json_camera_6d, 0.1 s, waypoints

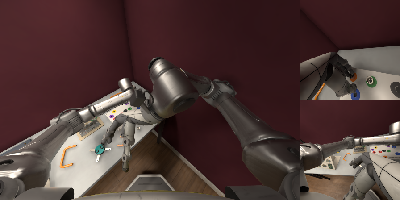R -101 143 283, -38 92 -4, -63 -23 74, 104, tips 9 -10 133, 26 112 135, 6 113 135, -11 43 76. L -134 -24 840, 0 70 71, 0 71 -70, 29, tips 15 -28 134, 26 -73 136, 7 -74 136, -11 -43 71. Base. Camera 1458, 0 -68 -73
{"right": {"position": [-0.101, 0.143, 0.283], "rotation": [-0.675, -0.307, -0.671, -0.631, -0.231, 0.741], "gripper": 0.104, "thumb": [0.009, -0.010, 0.133], "index": [0.026, 0.112, 0.135], "middle": [0.006, 0.113, 0.135], "ring": [-0.011, 0.043, 0.076]}, "left": {"position": [-0.134, -0.024, 0.840], "rotation": [1.000, -0.006, -0.001, 0.004, 0.712, -0.703], "gripper": 0.029, "thumb": [0.015, -0.028, 0.134], "index": [0.026, -0.073, 0.136], "middle": [0.007, -0.074, 0.136], "ring": [-0.011, -0.043, 0.071]}, "base": [0.000, 0.000, 0.000]}

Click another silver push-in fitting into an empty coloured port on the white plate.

{"right": {"position": [-0.101, 0.143, 0.284], "rotation": [-0.675, -0.303, -0.672, -0.630, -0.237, 0.740], "gripper": 0.104, "thumb": [0.009, -0.010, 0.133], "index": [0.025, 0.112, 0.135], "middle": [0.007, 0.113, 0.135], "ring": [-0.011, 0.043, 0.071]}, "left": {"position": [-0.135, -0.049, 0.812], "rotation": [1.000, -0.007, -0.001, 0.004, 0.708, -0.707], "gripper": 0.029, "thumb": [0.015, -0.028, 0.133], "index": [0.026, -0.073, 0.136], "middle": [0.007, -0.073, 0.136], "ring": [-0.011, -0.043, 0.071]}, "base": [0.000, 0.000, 0.000]}
